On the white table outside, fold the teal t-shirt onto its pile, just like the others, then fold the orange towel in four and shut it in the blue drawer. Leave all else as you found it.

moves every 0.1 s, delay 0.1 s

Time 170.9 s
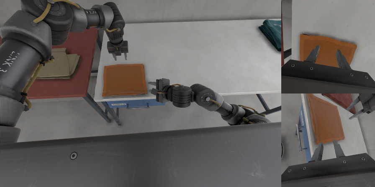C561 R515640339447561559497429571034e614623284 L471640391499599514600500506055e442545332

hold
R500501495500500500497
R501502491500499500497
R501504486
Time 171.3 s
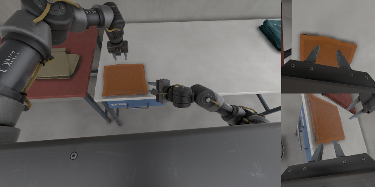C561 R515640337447561558496429571034e614623283 L471640390499599514600500506055e442545332

R501506484500499501500
R501509480
R501511478501499501500
R500514476501498502500
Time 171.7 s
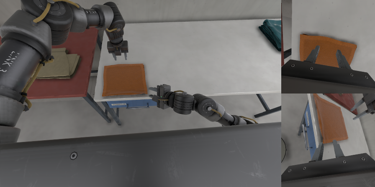C561 R515643331445561558496429571032e614627273 L471640390499599514600500506055e442545332

R500516477
R500518480500499502500
R499521482500499502500
R498524485501498501500
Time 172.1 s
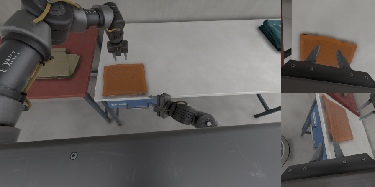C561 R515651321442559556496429570031e612633252 L471640391499599514600500506055e442545332

R497524488501498501500
R495526492500499502500
R495528495500499502500
R494531498500498502500
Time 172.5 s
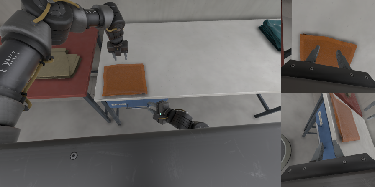C561 R514661317440557555496429570031e609634240 L471640391499599514600500506055e442545332

R494531501
R493530503500498501500
R493528504
R494525506500499501500
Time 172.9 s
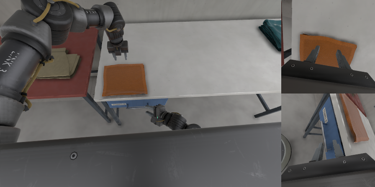C561 R512672317437556554496428570031e606635238 L471640390499599514600500506055e442545332

R495521506500499501500
R495516505
R497512504
R499506502500500500500
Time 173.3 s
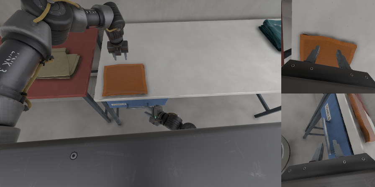C561 R509682320436555553496428569031e602637240 L471640390499599514600500506055e442545332

hold
R500500500
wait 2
R498501501
R496503503
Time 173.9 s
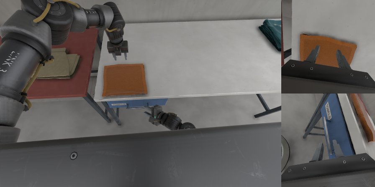C561 R509683320436555553496428569031e601637241 L471640390499599514600500506055e442545332

R493505505
R491507507500500501497
R490508508
R491508508
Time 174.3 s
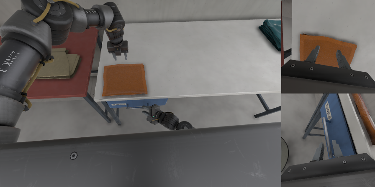C561 R506686322435555553496428569028e598639242 L471640390499599514600500506055e442545332

R491507508
R491507508
R493506506
R495504504500500500497
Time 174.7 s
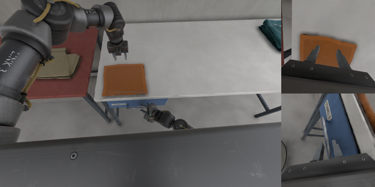C561 R502689326435555553496428569028e594640245 L471640391499599514600500506055e442545332

R498502502500500500497
hold
hold
R500500500500500500475
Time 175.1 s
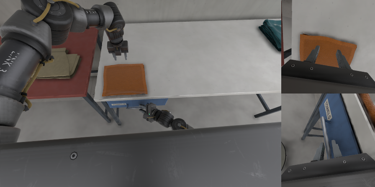C561 R501690327435555553496428569025e592641247 L471640390499599514600500506055e442545332

hold
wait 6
R500500498
R500500496
R500500492
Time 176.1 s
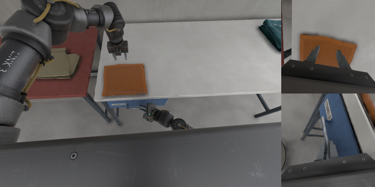C561 R501690327435555553496428569012e592641247 L471640391499599514600500506055e442545332

R500500488
R500500484
R501500480
R501500477
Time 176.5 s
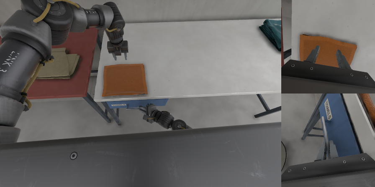C561 R501690324435554553496428569012e593640244 L471641390499599514600500506055e442545331

R501500477
R501500477
R501500476
R501500474
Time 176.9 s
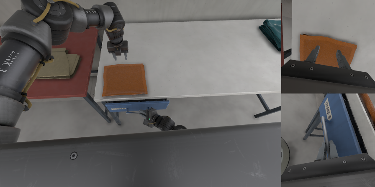C561 R502690318436554554496428569012e594640239 L471640390499599514600500506055e442545331

R501500472
R501500472
R501500472
R501500472
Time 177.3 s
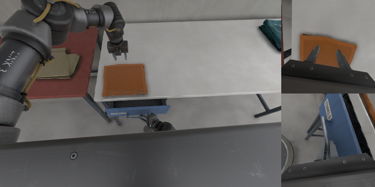C561 R502690310436554554496428569012e596638231 L471640390499599514600500506055e442545331

R501500472
R501500472
R501500472
R501500472
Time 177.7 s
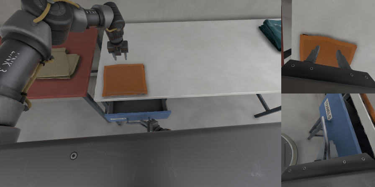C561 R503690300436554554496427569012e597636224 L471640390499599514600500506055e442545331

R500500473
R500500475
R500500477
R500500479
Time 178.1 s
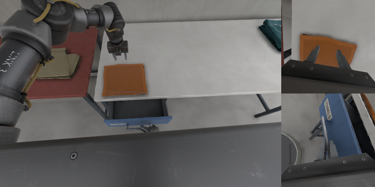C561 R503690292436554554496427569012e598634217 L471640390499599514600500506055e442545331

R500500481 L500499499
R500500482
R500500484
R500500486
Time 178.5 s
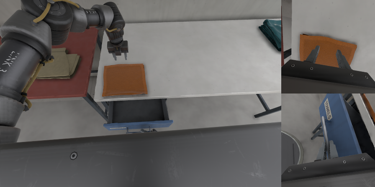C561 R504690285436554554496427569012e598632213 L471640390499599514600500506055e442545331

R500500488
hold
hold
hold
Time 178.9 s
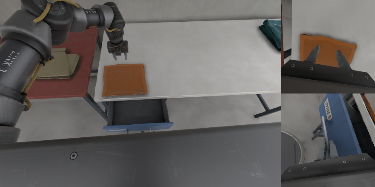C561 R504690283436554554496427569012e598631211 L471640390499599514600500506055e442545331

R499500494
R499500492
R499500490
R500500488
R500500487
R500500487
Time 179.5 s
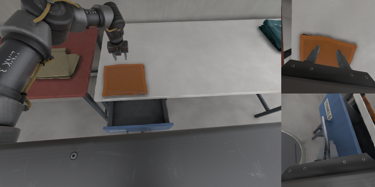C561 R504690281436554554496427569012e598631210 L471640390499599514600500506055e442545331

R500500488
R500500489
R500500489
R500500488
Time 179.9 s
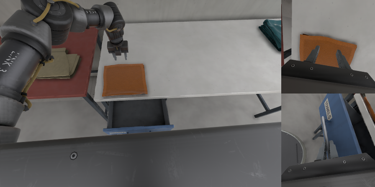C561 R504690279436554554496427569012e599630209 L471640390499599514600500506055e442545331

R500500487
R500500487
R500500488
R500500489
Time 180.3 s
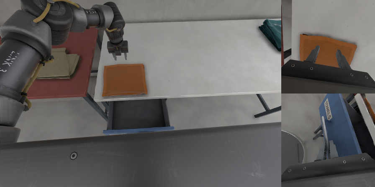C561 R504690276436554554496427569012e599629207 L471640390499599514600500506055e442545331

R500500489
R500500488
R500500488
R500500488
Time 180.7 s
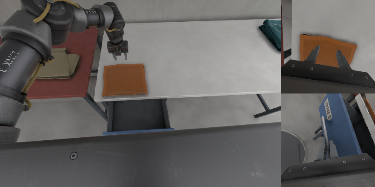C561 R504690274436554554496427569012e599628205 L471640390499599514600500506055e442545331

R500500488
R500500488
R500500488
R500500488
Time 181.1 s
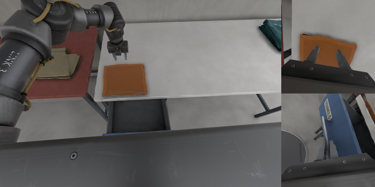C561 R504690271436554554496427569012e599627204 L471640390499599514600500506055e442545331

R500500488
R500500488
R500500488
R500500488
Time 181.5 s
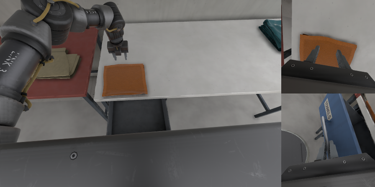C561 R505690269436554554496427569012e599626202 L471640390499599514600500506055e442545331

R500500488
R500500488
R500500488
R500500488
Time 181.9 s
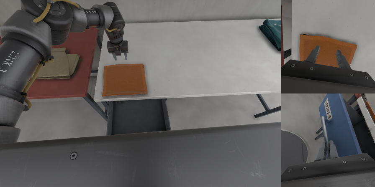C561 R505690266436554554496427569012e600626201 L471640390499599514600500506055e442545331

R500500487
R500500487
R500500488
R500500488
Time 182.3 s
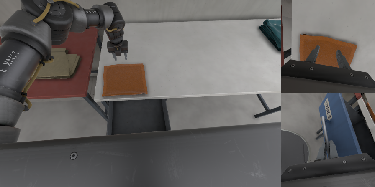C561 R505690264436554554496427569012e600624199 L471640390499599514600500506055e442545331

R500500488
R500500488
R500500488
R500500488
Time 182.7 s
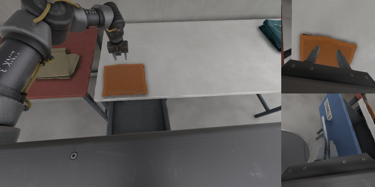C561 R505690261436554554496427569012e600624198 L471640390499599514600500506055e442545331

R500500488
R500500488
R500500488
R500500488
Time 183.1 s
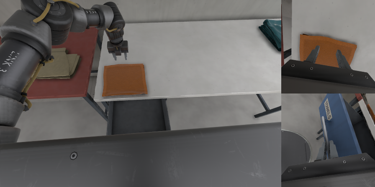C561 R505690259436554554496427569012e600623197 L471640390499599514600500506055e442545331

R500500488
R500500487
R500500487
R500500488
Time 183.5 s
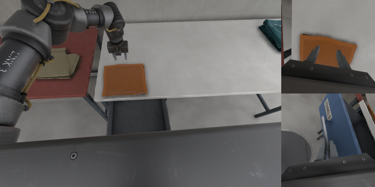C561 R505690256436554554496427569012e600622195 L471640390499599514600500506055e442545331

R500500488
R500500488
R500500488
hold
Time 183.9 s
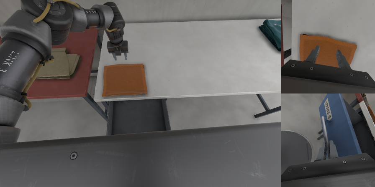C561 R505690254436554554496427569012e600621194 L471640390499599514600500506055e442545331

hold
hold
R499500495499499501516
hold
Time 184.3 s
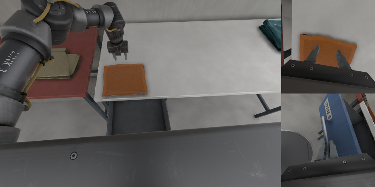C561 R506690253436554554496427569012e600620194 L471640390499599514600500506055e442545331

hold
R501499500
R505495499
R510492496
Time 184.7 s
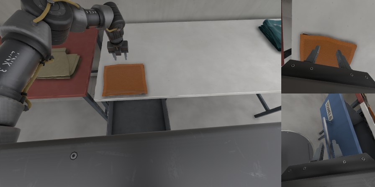C561 R506690252435554553496428569028e601620194 L471640391499599514600500506055e442545332

R513490494
R513490494500500500503
R513489494
R512490495
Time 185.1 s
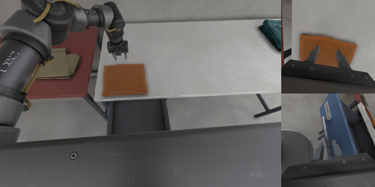C561 R510686250435554553496428569028e606616193 L471640391499599514600500506055e442545332

R507494497
hold
hold
R500500500
hold
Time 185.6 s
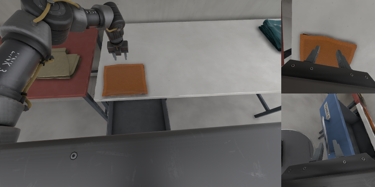C561 R513683249435554553496428569031e609614192 L471640390499599514600500506055e442545332

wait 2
R500498500 L500498500
R500493500e498492498 L500493500e501494500
R500487500e498485498 L500486500e501486500
R500480500e499480499 L500480500e501480500
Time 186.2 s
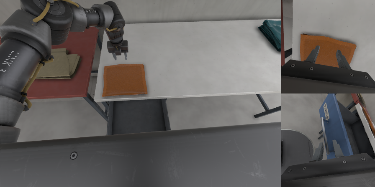C561 R513683249435554553496428569031e609614191 L471640390499599514600500506055e442546332

R500475500e501478499 L500475499e500476500
R500475499e501477499 L500475499e499476500
R500476499e500477500 L500476500e500477500
R500477500e500478500 L500477500e500478500
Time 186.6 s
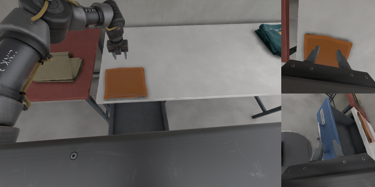C561 R513682249435554553496428569031e609614191 L471639390499599514600500505055e442545332

R500479501e500479500 L500479500e501479500
R500480500e499480500 L500480500e500480500
R500480500e499480500 L500480500e501480500
R500479500e500479500 L500479500e500479500
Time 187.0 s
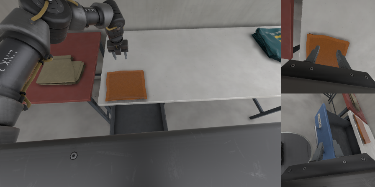C561 R514682249435554553496428569031e609614191 L471639390499599514600500505055e442545332

R500479500e500479500 L500479500e500479500
R500479499e500479500 L500479500e500480500
R499480499e500480500 L500480500e500480500
R499482500e499481501 L500482500e501482500
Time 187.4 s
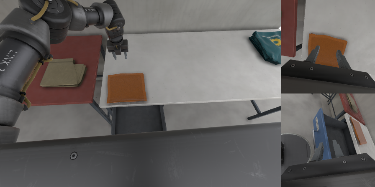C561 R514682249435554553496428569031e609613191 L471638391499599514600500506055e442544332

R500488501e498485502 L500488500e502487500
Re499492502
hold
R500500500
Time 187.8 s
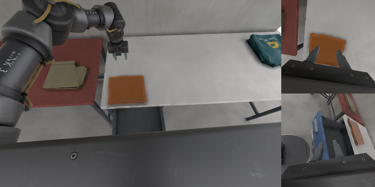C561 R514684249435554553496428569031e609613191 L471641391499599514600500505055e442546332

hold
hold
R501500503499501500500 L500501499
R502500507499502500500 L500502499
R503499511498503500500 L500504500
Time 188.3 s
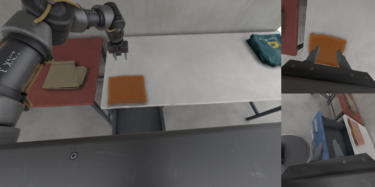C561 R514683249435555553497428570031e609614191 L471640391499599514600500506055e442546332

R504500514498504501500 L500504501
R505500517497505501500 L500505500
R505500520497506501500 L500506500501500500500
R505499524496507501500 L500507499
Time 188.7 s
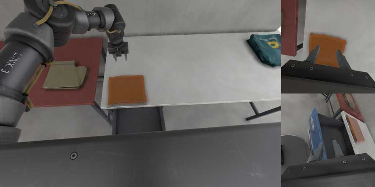C561 R515684254437555555500430571031e609615192 L471642391499599514600500505055e443547332

R505500527495508501503 L500508499
R505500528494509502500 L500509500e501510501
R504499528494510502504 L501510500501500500500e499512501
R503499527494510502500 L501510500
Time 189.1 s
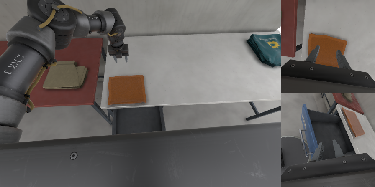C561 R517684266443558558511436576034e607618195 L471646390499599515600500505055e442550332

R502500528494510501500 L500511499501500500500
R501500527494511501500 L500512500
R500500527494511502500 L501513500501500500500
R499500527493512502503 L501514500
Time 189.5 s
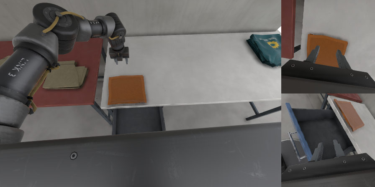C561 R518684276449562560522442579035e601622197 L471650390499599516600500506055e442554332

R498499528493513502504 L501514500501500500500
R496499528492513502500 L501514500501500500500
R495499528492514502500 L500514500
R494499528492514502500 L500514499501500500500
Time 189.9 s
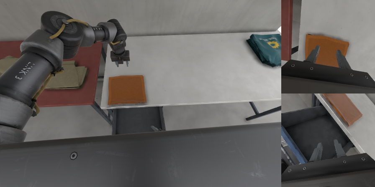C561 R517684289459567562540452578039e590628200 L472656390499598517600500505055e444559331

R494500527492515502503 L500514499502500500500
R493500527491515502500 L501514500
R492499527491515502500 L501514500
R492499526491515502500 L501514499501500500500
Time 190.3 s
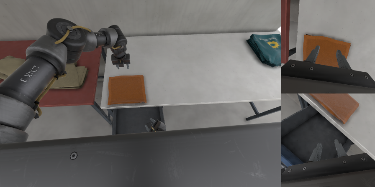C561 R515683299469573561555462574042e573633204 L472661390499598519600500505055e444563331

R492500524491514503500 L501513500
R494500515494509502500e478507518 L500509499
Re504507516 L500503500
R500499501500501500503e515507515
